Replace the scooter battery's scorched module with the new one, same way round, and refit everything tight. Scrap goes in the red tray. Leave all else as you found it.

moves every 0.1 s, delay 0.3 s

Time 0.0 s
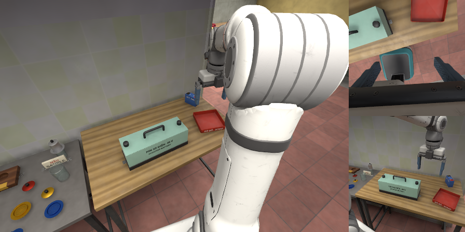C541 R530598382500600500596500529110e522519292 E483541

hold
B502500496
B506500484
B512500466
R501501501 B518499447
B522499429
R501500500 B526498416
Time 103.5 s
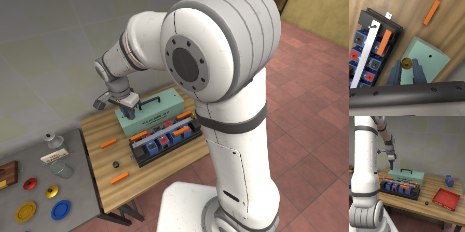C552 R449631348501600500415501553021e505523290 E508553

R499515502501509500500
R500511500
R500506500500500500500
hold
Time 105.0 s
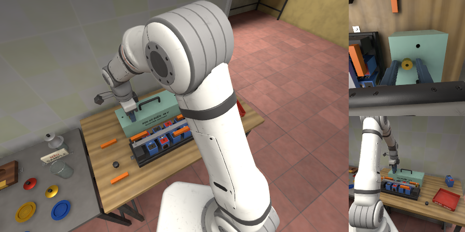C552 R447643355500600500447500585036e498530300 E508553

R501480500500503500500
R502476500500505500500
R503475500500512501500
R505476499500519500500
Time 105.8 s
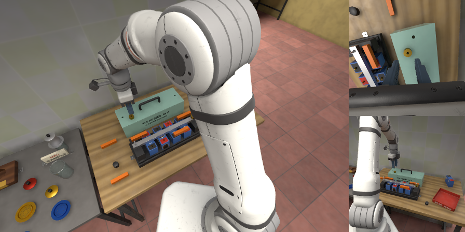C552 R450627355500600500475500597031e504525294 E508553

R520485500500551500500
R521487500500552500500
R522490500500552501500
R523493500500552501500
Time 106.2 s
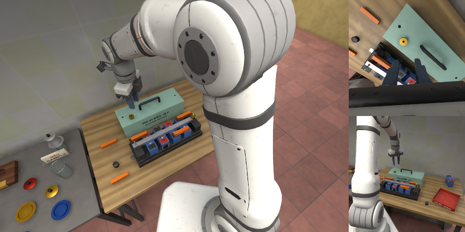C552 R456620355500600500533500594031e509523291 E508553

R525494500500552500500
R524495500499551500500
R524497500500551500500
R525499500500552500500
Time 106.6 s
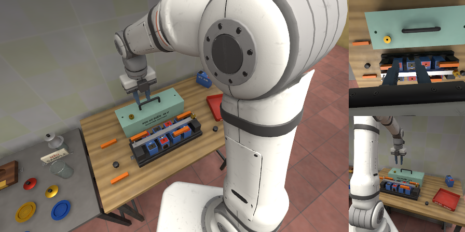C552 R465616355499600500590501544031e515520287 E508553

R525500500500552500500
R525500500500552500500
R525501500500552500500
R525501500500552500500
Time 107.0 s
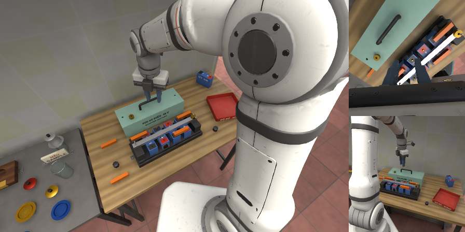C552 R476615355500600500595501469031e520518284 E508553

R524501500500551500500
R524502500500551500500
R525501500500552500500
R525501500500552500500
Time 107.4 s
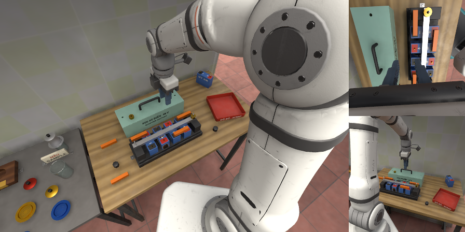C552 R487616355500600500546500411031e524516281 E508553

R525501500500551500500
R525502500500549500500
R525502500500544500500
R524503500500538500500
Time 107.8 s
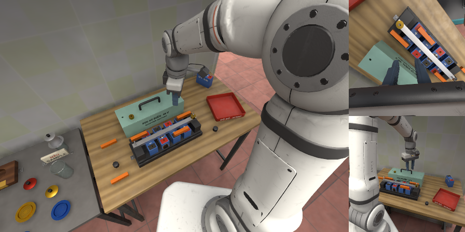C552 R497616355500600500471500404031e528515279 E508553

R524505500500530499500
R522508500500522499500
R517514500500514500500
R511521500500507500500
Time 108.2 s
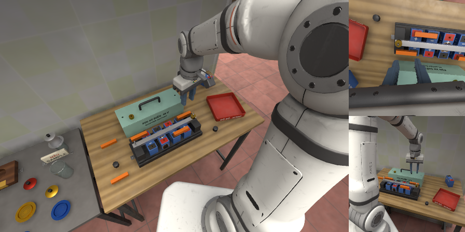C552 R509618355500600500418500443031e531515277 E508553

R505529500
R502535500
R500534500
R500530500
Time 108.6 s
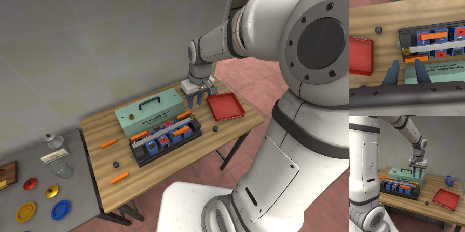C552 R514625355500600500411500455031e532515279 E508553

R500522500
R500514500501500500469
R500507500
hold
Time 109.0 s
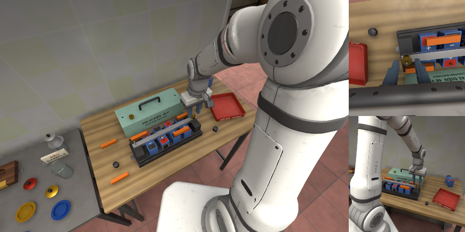C552 R515640355500600499411500455031e529518289 E508553

hold
hold
hold
hold
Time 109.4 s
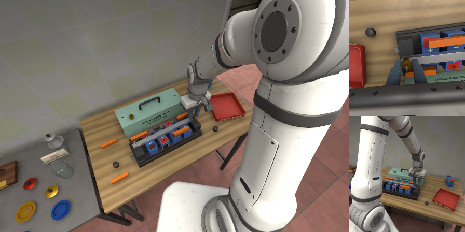C552 R515642355500600500411500455022e529518290 E508553

hold
R500500500500477500500
R500500500500454500500
R500500500500445499500
R500500500500445499500
R500500501500445499500
R500500501500444500500
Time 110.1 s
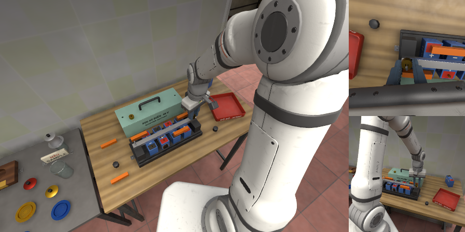C552 R514642355500600500430500428021e529518290 E508553

R500500501500444500500
R500500501500445500500
R500500501500445499500
R500500501500444499500
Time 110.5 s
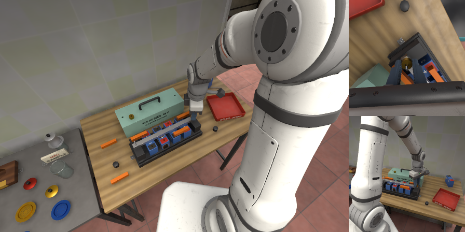C552 R514642355500600500516500401021e529518290 E508553

R500500501500444500500
R500500501500445500500
R500500501500445499500
R500500501500444499500
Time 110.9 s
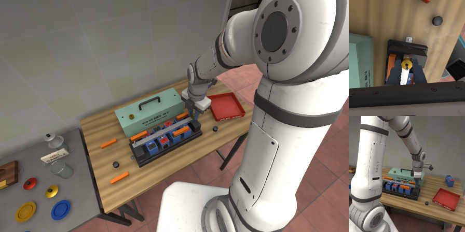C552 R514641355500600500584500445021e529518290 E508553

R500500501500444499500
R500500501500444499500
R500500501500445499500
R500500501501445499500
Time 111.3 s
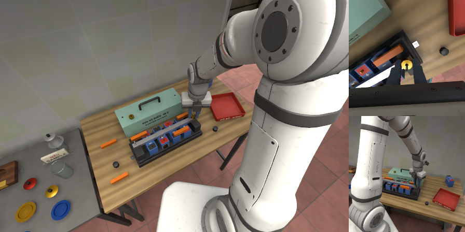C552 R514641355499600500597501524021e529518290 E508553

R500500501501444500500
R500500501501444500500
R500500501501445500500
R500500501501445500500
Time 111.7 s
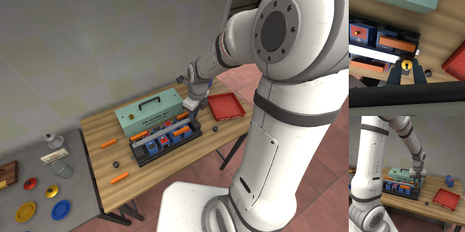C552 R515641355500600499557501582021e529518290 E508553

R500500501501444500500
R500500500501444500500
R500500500501445500500
R500500500501445500500
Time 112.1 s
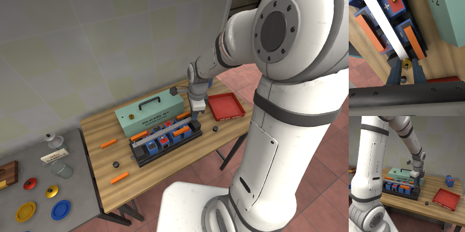C552 R515641355500600499478501598021e529518291 E508553

R500500500501444500500
R500500500500448500500
R500500500500467500500
hold
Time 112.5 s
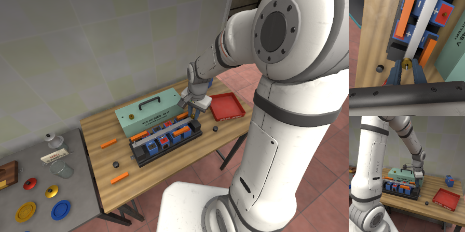C552 R515641355500600499413500550021e529518290 E508553

hold
hold
R500500500500500500510
R500500500500504500508
